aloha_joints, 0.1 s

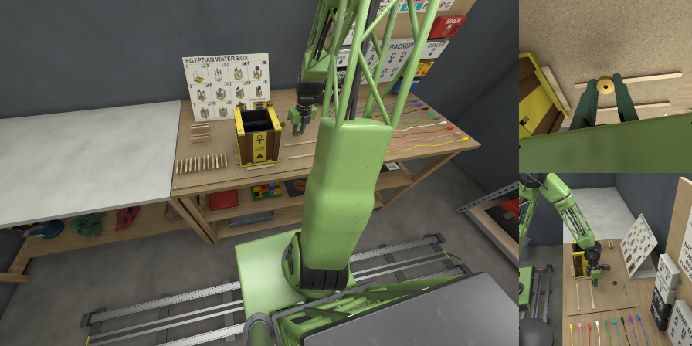R joints 17 23 133 0 24 -21, 582 -156 43, 0 0 -100, 7 -100 0, 26. Torso joints 546. Camera 12 176 599, 57 -15 -81, -25 -97 0
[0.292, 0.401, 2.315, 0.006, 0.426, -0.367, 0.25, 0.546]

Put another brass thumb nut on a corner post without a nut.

[0.289, 0.326, 2.269, 0.004, 0.547, -0.376, 0.13, 0.546]
